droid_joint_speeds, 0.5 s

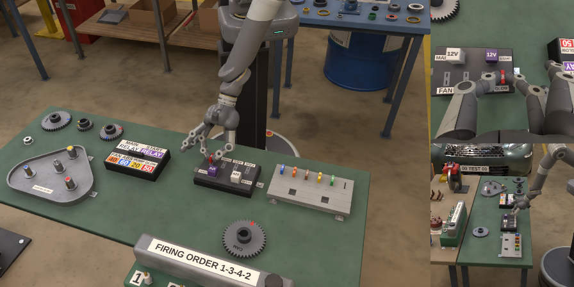R joints -12 52 -31 131 3 -34 133, 538 -216 69, 46 -37 -81, -53 -85 9, 1, tips 0 -13 174, 30 94 177, 0 12 177, -30 101 174. Torso joints 852. Base. Camera 1395 -250 914, -73 4 -68, 12 99 -7

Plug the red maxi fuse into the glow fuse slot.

[0.03, 0.09, 0.04, -0.04, 0.05, -0.05, 0.01, 1.00, 0.000, 0.000, 0.000, 0.000, 0.000, 0.000, 0.000, 0.000, 0.000, 0.000, 0.000, 0.000, 0.000, 0.000, 0.000, 0.000]
